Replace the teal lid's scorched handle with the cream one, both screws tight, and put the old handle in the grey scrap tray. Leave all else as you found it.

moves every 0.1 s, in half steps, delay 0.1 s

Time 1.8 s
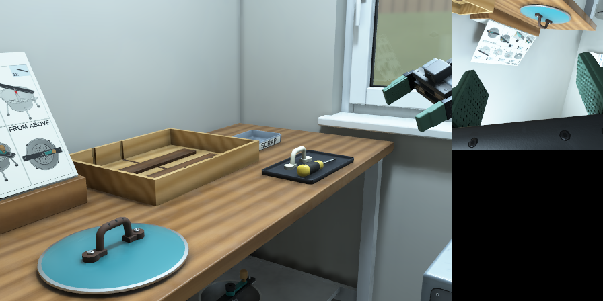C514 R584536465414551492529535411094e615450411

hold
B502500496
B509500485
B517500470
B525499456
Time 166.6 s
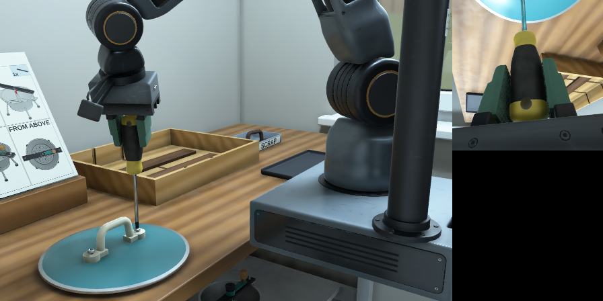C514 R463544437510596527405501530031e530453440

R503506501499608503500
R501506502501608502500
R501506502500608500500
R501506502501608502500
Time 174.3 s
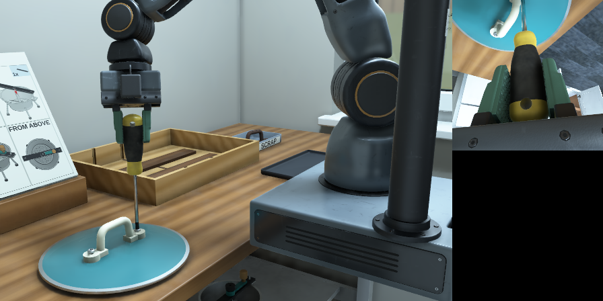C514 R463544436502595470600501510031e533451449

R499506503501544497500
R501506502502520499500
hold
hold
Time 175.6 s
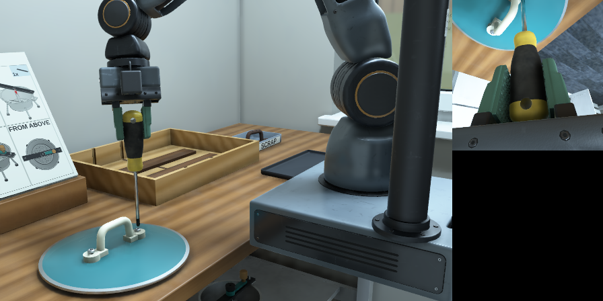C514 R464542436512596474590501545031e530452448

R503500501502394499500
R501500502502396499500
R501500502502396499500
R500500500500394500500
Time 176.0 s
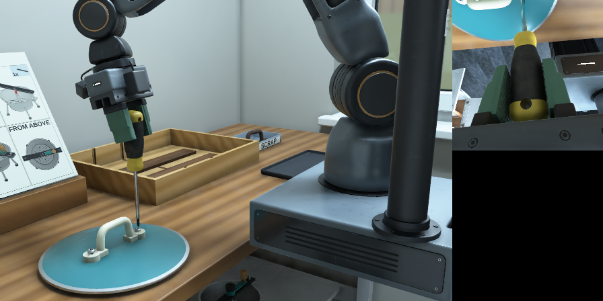C514 R464542437528596491530500595031e525455445

R498500501500394500500
R498498501503394501500
R498498501503396501500
R500498500502396499500
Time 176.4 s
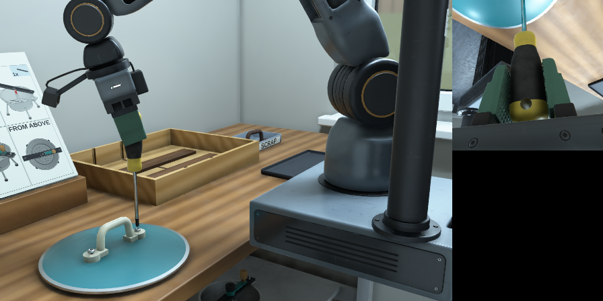C514 R464542437525596514451500587031e526455442

R499500503502396499500
R498498501500396500500
R499498498500396500500
R498498501502396499500
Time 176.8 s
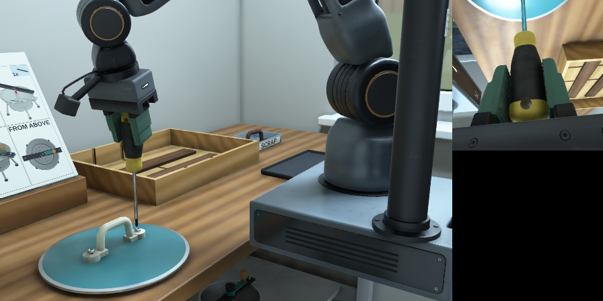C514 R464542437510596527406500534031e530453441

R498500501502394499500
R499500498502394499500
R499498498503394501500
R499498498502394499500
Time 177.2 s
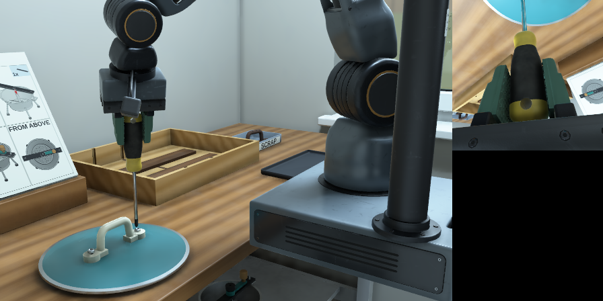C514 R463543437485596525415500447031e541448443

R500498500502398499500
R500498500500404500500
R500498500500418500500
R500500500503438501500
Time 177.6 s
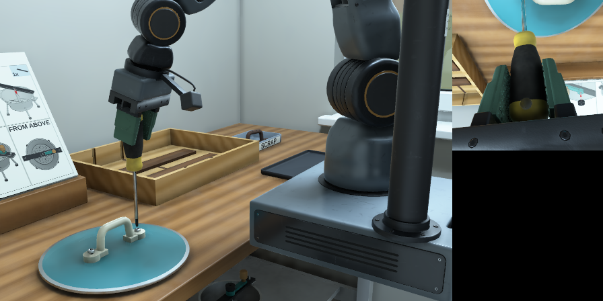C514 R463542437473596510466500406031e546447445

R499504498503462501500
R500510500
R500512500
R500508500
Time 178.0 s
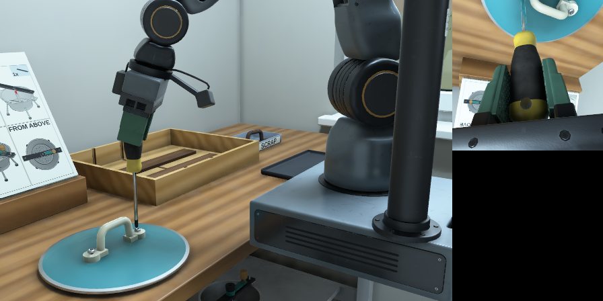C514 R463543437470596502496500400031e546447446

R500504500500518500500
R498504501498542501500
R498504501497566499500
R500504500497586499500
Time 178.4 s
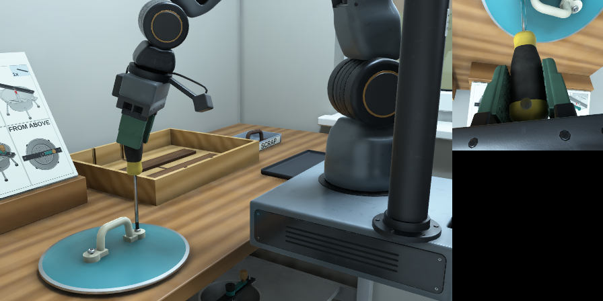C514 R463544437471596506482501402031e545447445

R500504500498598501500
R501504502496602502500
R501504502496606502500
R501506502498608501500
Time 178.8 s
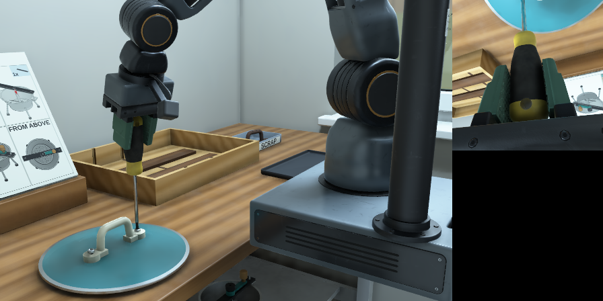C514 R463544437482596523423501437031e540449443

R500506500498608501500
R503506501496608502500
R503506501497608504500
R503506501498608501500
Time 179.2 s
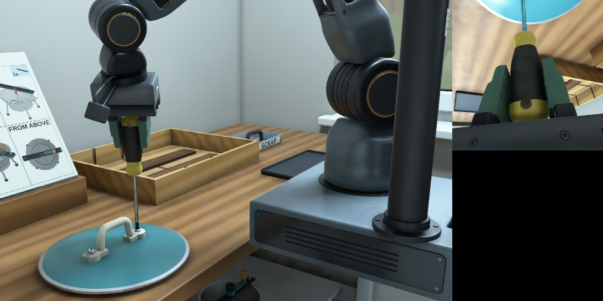C514 R464544437505596529401501513031e531452440

R500506500498606501500
R500506500498606501500
R503506501499608503500
R502506499501608502500
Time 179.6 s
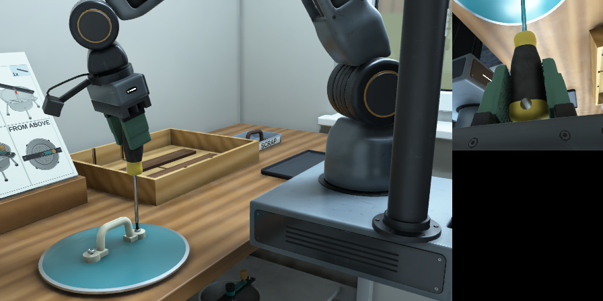C514 R464544437525596514449501586031e524455442

R500506500500606500500
R500506500500608500500
R500508500500608500500
R500508500500606500500
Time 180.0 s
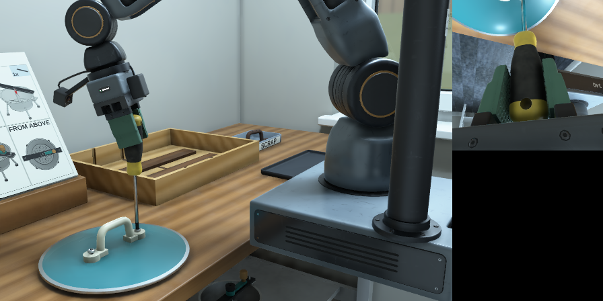C514 R464544436528596491527501596031e524455446

R500506500500608500500
R500506500500608500500
R500506500500608500500
R498506501501606497500
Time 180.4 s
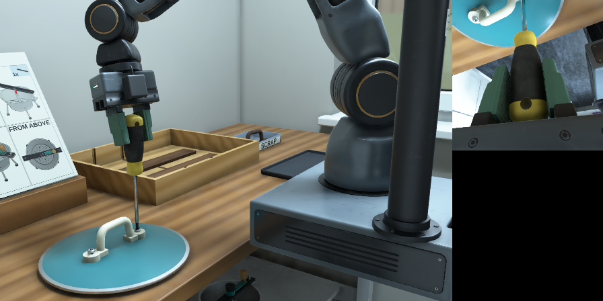C514 R464544436515596474583502555031e529453448

R498506501501592497500
R500506500502570499500
R500506500502544499500
R501506502501520497500
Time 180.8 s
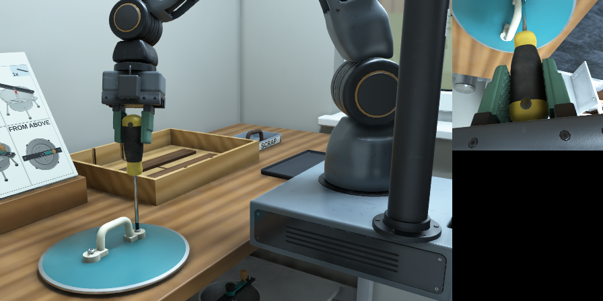C514 R463544436496595470600501491031e536450449

hold
R501506502
R500506500502500499500
R500502500
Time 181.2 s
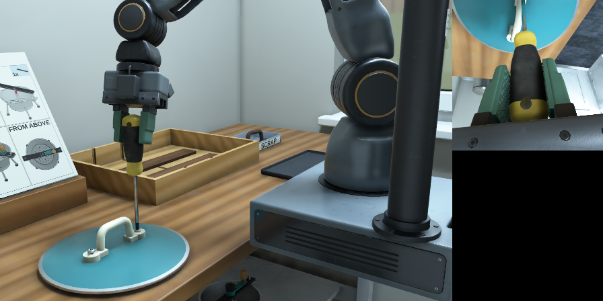C514 R463544436494595471598501483031e537450449

R501494502
R503490501502486499500
R503490501502464499500
R500496500502438499500
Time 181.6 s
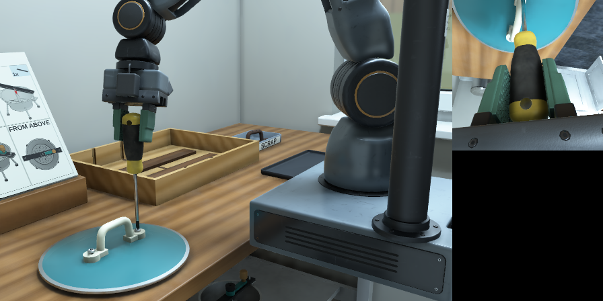C514 R463543436496596471599501487031e537449449

R500500500502412499500
R503500501502398499500
R503500501500396500500
R501500502500394500500
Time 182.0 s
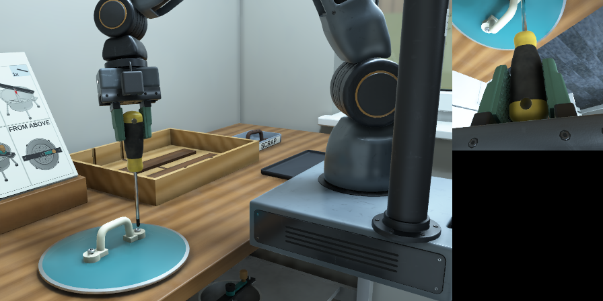C514 R464542436515596476583501555031e529453448

R501500502502394499500
R501500502502396499500
R501500502502396499500
R500500500502394499500
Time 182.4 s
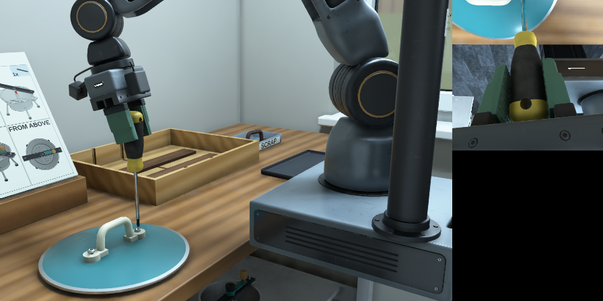C514 R464543437528596491528501596031e525455446

R500500500502394499500
R498498501500396500500
R499498503500396500500
R498500501503396501500
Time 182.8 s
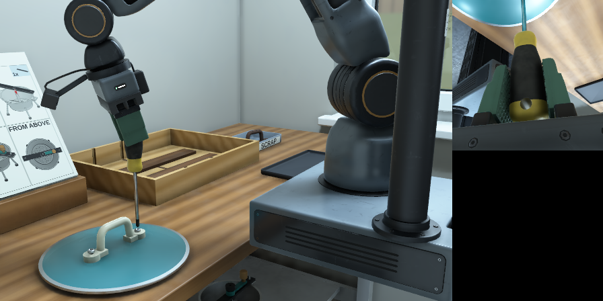C514 R464543437525596514449501586031e525455442

R497498499503396501500
R498498501502394499500
R498498501500394500500
R497498499500394500500
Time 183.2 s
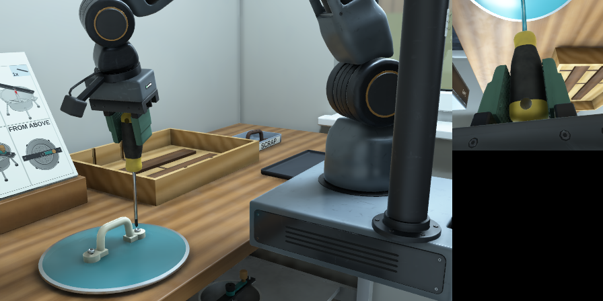C514 R463543437507596528403500524031e531452441

R499498498502394499500
R500500500502394499500
R500500500502396499500
R499498498503398501500
